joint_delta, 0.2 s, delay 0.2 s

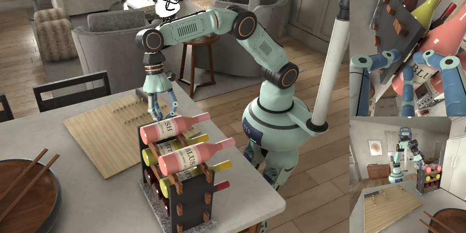R joints -4 34 57 21 83 -91, 604 129 302, 2 37 -93, -4 93 37, 21, tips 0 -21 146, 14 10 144, -15 10 144. Torso joints 320. Base. Camera 931 931 954, -34 -73 -60, -90 43 -2

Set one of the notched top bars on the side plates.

R498501481499516508505t500499501i504501502m497501501
